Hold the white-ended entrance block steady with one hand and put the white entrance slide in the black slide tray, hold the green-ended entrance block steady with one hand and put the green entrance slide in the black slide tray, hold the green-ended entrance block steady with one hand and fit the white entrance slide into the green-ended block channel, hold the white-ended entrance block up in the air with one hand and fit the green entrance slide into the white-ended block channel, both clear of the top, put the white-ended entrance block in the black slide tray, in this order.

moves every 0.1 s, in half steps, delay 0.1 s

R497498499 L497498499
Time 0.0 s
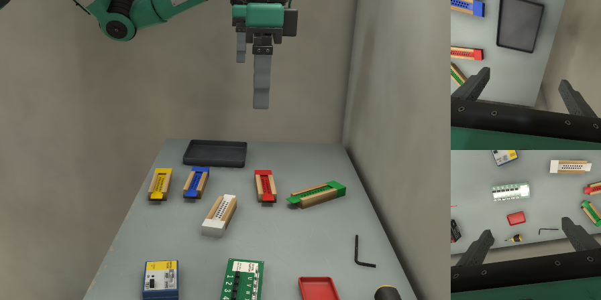C522 R514547415499600500506500600110e439500361 L511558550499600500506500600110e428537578

R497502499 L497502499
R497512499e503516505 L497514499e505512497
R498528501e505532504 L498528501e505530497
R498542501e505542504 L498540501e505540497
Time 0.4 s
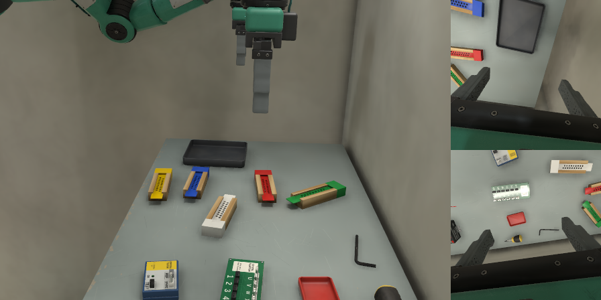C522 R514550414499600500506500600110e439501361 L511561550499600500506500600110e428538578

R498548501e503546505 L498548501e501542497
R497546499e501546506 L497548499e501542497
R497544499e503544505 L497542499e503540496
R496540500e503542505 L497538499e505538497
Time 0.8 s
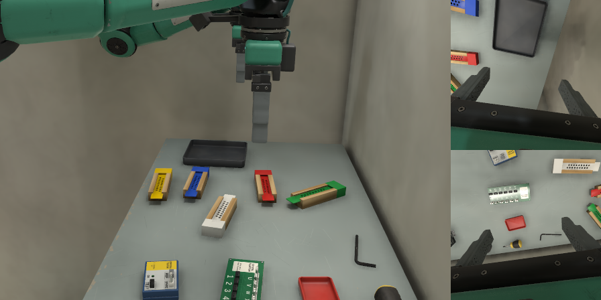C522 R514561415499600500506500600110e439511361 L511572550499600500506500600110e428547578

R496540500e503542505 L498538501e504538498
R498536501e505540504 L498536501e505538497
R500538500e505540504 L498538501e505540497
R498540501e503542505 L497540499e504540498
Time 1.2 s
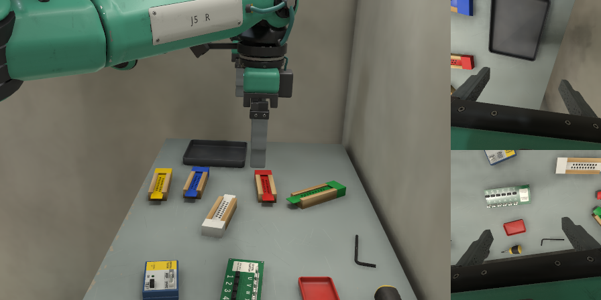C522 R514570415499600500506500600110e439520361 L511581550499600500506500600110e428557578

R497536499e503542505 L497536499e504538498
R497526499e505536504 L497526499e507536496
R497514499e505522504 L498514501e507522496
hold
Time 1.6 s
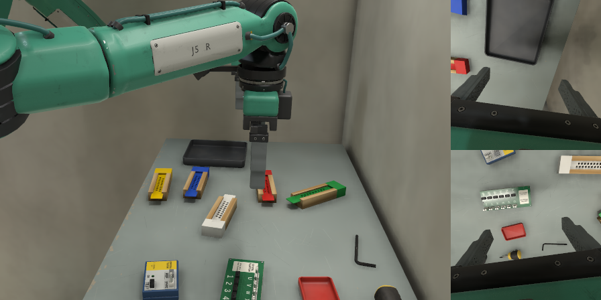C522 R514577415499600500506500600110e439529361 L511588550499600500506500600110e428565578

hold
hold
hold
R496500502502502499460 L498500496500502500460
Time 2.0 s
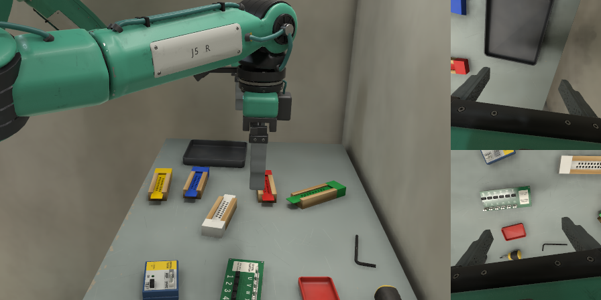C522 R514577414499600500506500600110e439530361 L511588550499600500506500600110e428566578

R495506507506510499460 L495502482500512500460e507492505
R490514512513520500460 L494506462500526500460e512484514
R484526522522536500470 L493514434499544498460e519474519
R480534531531552500500 L490522411499560498464e527466513
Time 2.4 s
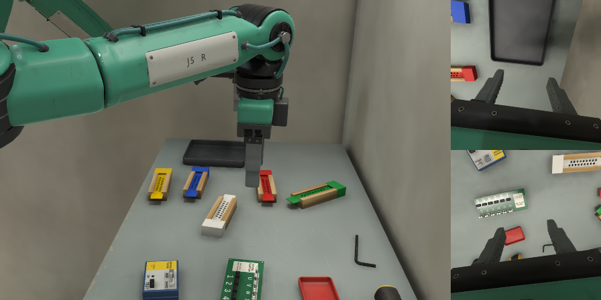C522 R513580417500600507517493598056e437532360 L510590544499600500520500598058e429565579

R477538534537558501500 L487524401500566500500e529476490
R476538537540558504500 L486524399500568500500e528492467
R478540536540558509500 L487526396500570500500
R478538536543556514500 L488526398498570501500
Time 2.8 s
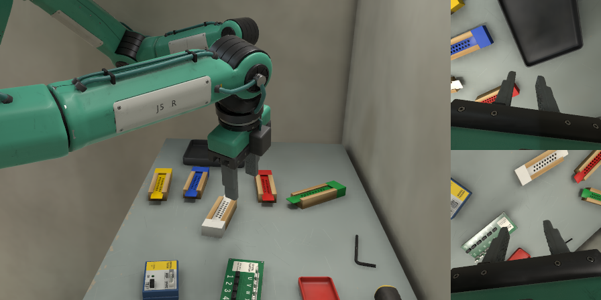C522 R508589424506594533558469576054e428543357 L508596522499600501565500576032e435560578

R478536536542554517500 L488524398497570499500
R476536537542552521500 L486524399499570498500
R476536537544550525500e452550507 L489524400499568498500
R477536534545546526500e452548511 L490524402500568500500
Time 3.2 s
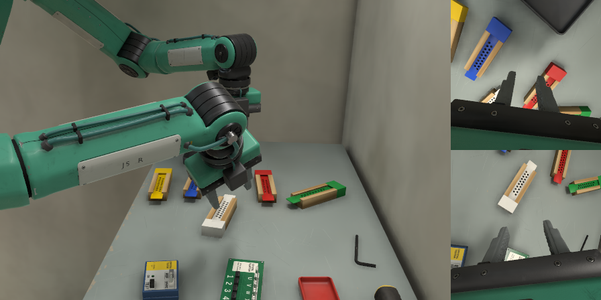C522 R504597432513580558586462534054e417555356 L506601499500600500595500531032e441560567

R477536534547544530500e453550517 L489522404500566500500
R477536534546540533500 L488522412499560498500
R479532533544536534500 L490516437499544498500
R480526531541532531500 L494508462499528498500
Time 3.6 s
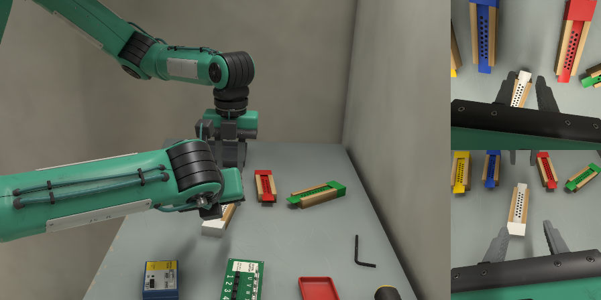C522 R499605439518560578598481492054e406566359 L504607479500600501599500484032e446558553

R483520524530522523500 L496502484
R489512514518512513500 L498498496498502501500
R495504507508506507500
hold
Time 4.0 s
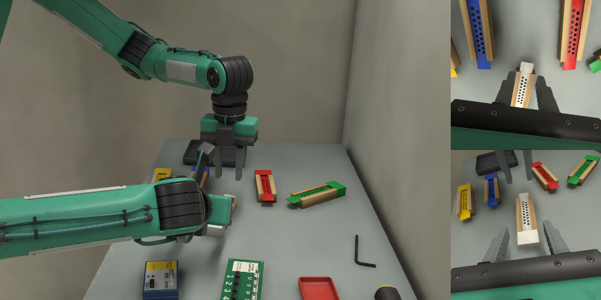C522 R497609444522547586597500475054e399573364 L504608476500600500597500476032e447557550

hold
hold
L496498502
hold
R497496504
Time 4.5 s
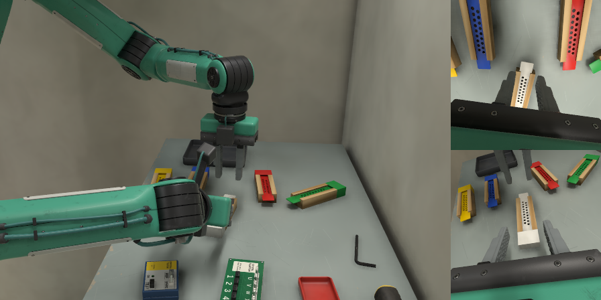C522 R497609444522547585597500475054e398573364 L504608476500600500597500476032e447557550

hold
hold
hold
Le495508491
Le482526478
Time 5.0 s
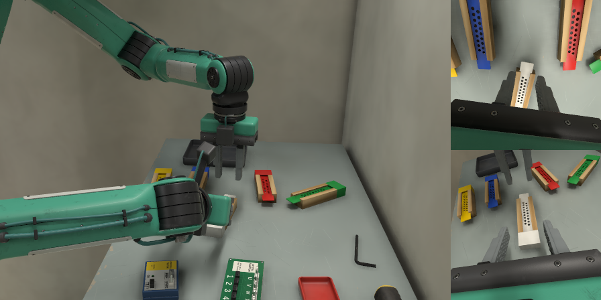C522 R496609444522547585597500475054e398573364 L504608476500600500597500476032e447557550

Le470538468
Le466538461
L499500503e467536458
R496498502 Le470532459
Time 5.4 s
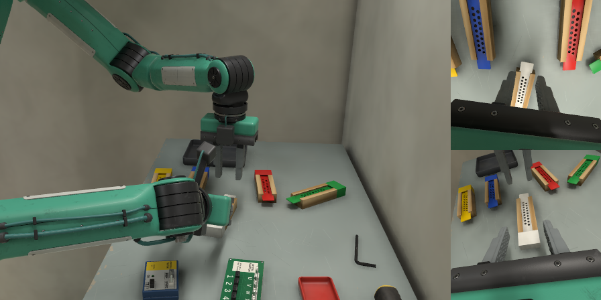C522 R497609444522547585597500475054e398573364 L504608476500600500597500476032e441564544

hold
Le494504488
hold
hold
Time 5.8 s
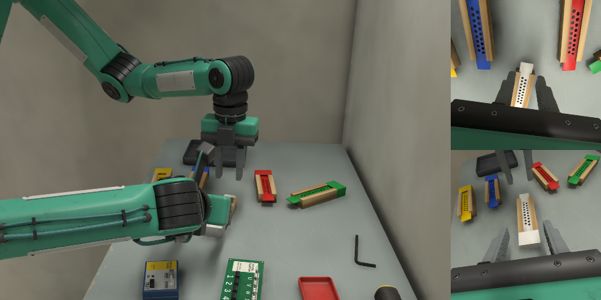C522 R496609444522547585597500475054e398574364 L504608476500600500597500476032e437569539

hold
R503504514 L498514505
R505512527 L500532509
R507524539 L500548509501500497500
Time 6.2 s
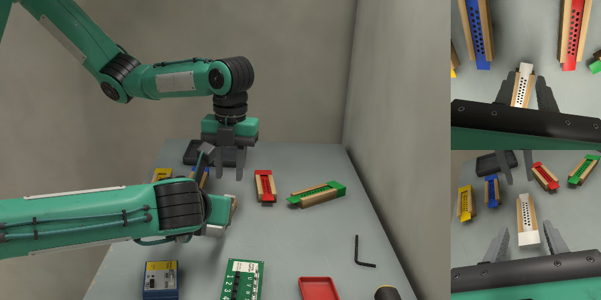C522 R497610445522547585597500475054e399574365 L504609476500600500597500476032e436569538

R509532545502500499500 L500550504
R508534541 L498534501
R505532531 L497516499
R503522519
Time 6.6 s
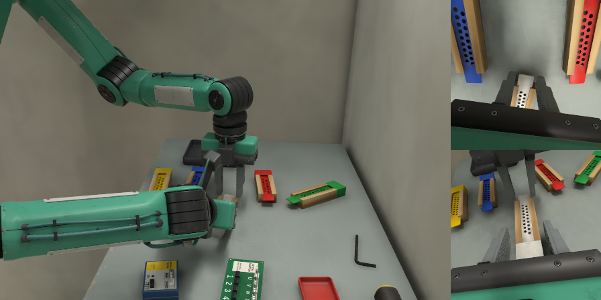C522 R499617453522546586597500475054e401577372 L504619477501600501597500476032e434571538

R501510511
R500502504
R498500501
hold
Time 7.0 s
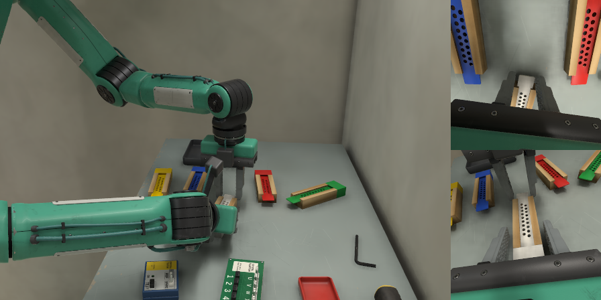C522 R499620456522546586597500475054e402578375 L504620476501600501597499476032e434571538

R498498501500500500460
R498498501500500500460
R498498501499500498460
R498498501499500498490
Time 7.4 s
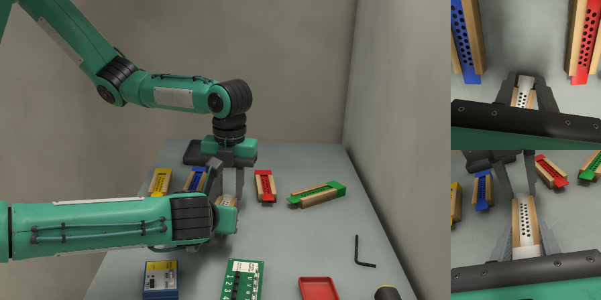C522 R499620456522546586597500475039e402578375 L504620476501600501597499476032e434571538

R498498501500500500490
R498498501498500501490
hold
R498498501500500500500
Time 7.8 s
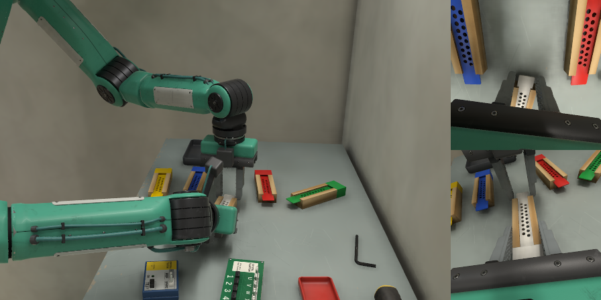C522 R499620456522546586597500475039e402578375 L504620476501600501597499476032e434571538

hold
hold
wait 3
L497496504
hold
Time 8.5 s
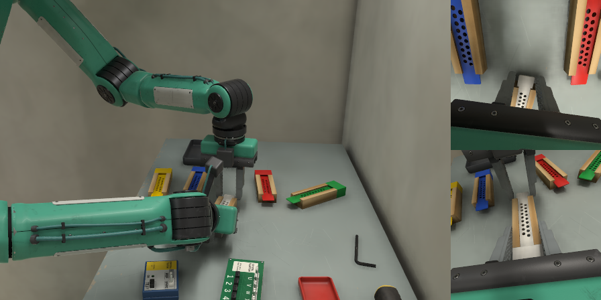C522 R499620456522546586597500475039e402578375 L504620476501600501597499476032e434571538

hold
hold
L498498501500500500467
hold
hold
